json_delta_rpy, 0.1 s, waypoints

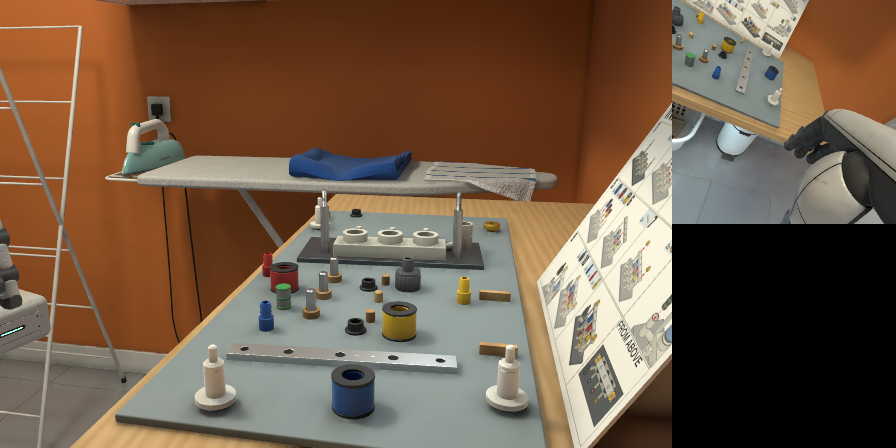R 521 -137 108, 0 0 -100, 100 0 0, 136, tips 21 -16 175, 30 148 177, 6 149 178, -18 150 173, -40 147 146. Base. Camera 1153 -445 320, -49 83 -26, 86 51 -1

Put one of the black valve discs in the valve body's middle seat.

{"arm": {"position": {"x": 1.1, "y": 0.0, "z": 0.2}, "rotation": {"roll": -0.2, "pitch": 0.1, "yaw": 0.0}}, "base": {"forward": 26.2, "left": 46.2, "turn_left": 0.1}}
